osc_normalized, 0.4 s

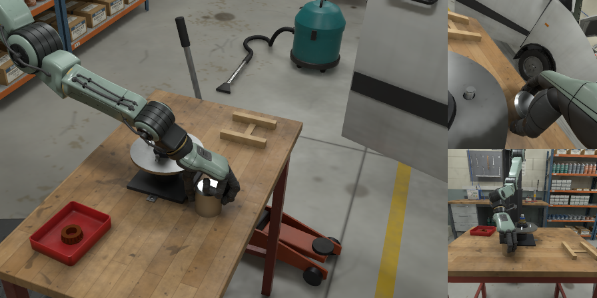R 731 -315 44, 0 0 -100, 100 0 0, 59, tips 20 16 149, 31 94 150, 8 94 150, -14 49 70. Base. Camera 681 -1312 898, 7 81 -58, 100 -6 4

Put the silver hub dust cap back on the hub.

[0.001, 0.000, 0.078, 0.000, 0.000, 0.000, 0.23, -0.006, -0.055, 0.024, 0.003, 0.031, 0.007, 0.000, 0.032, 0.013, 0.000, 0.017, -0.016, 0.000, 0.000, 0.000]
